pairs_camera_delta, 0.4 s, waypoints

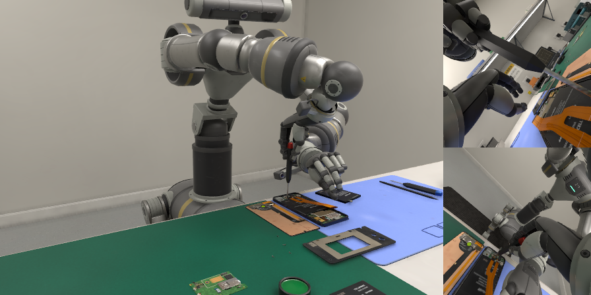R 152 17 760, -5 94 33, -48 -31 82, 2, tips 13 32 104, 20 47 106, 5 46 105, -8 36 47, -19 35 43. L 226 87 695, 30 73 -62, 15 60 78, 19, tips 13 -24 104, 20 -55 105, 6 -55 105, -8 -34 56, -18 -32 50. Camera 298, 0 -97 -23

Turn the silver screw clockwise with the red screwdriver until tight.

R: position x=+0 y=+4 z=+1 grip=-2 thumb thumb_x=-1 thumb_y=+10 thumb_z=-3 index index_x=-2 index_y=-7 index_z=-3 middle middle_x=+0 middle_y=-6 middle_z=-3 ring ring_x=+0 ring_y=+0 ring_z=+0 little little_x=+0 little_y=+0 little_z=+0 | L: grip=+1 thumb thumb_x=+0 thumb_y=+1 thumb_z=+0 index index_x=+1 index_y=+0 index_z=+0 middle middle_x=+0 middle_y=+0 middle_z=+0 ring ring_x=+0 ring_y=+0 ring_z=+0 little little_x=+0 little_y=+0 little_z=+0
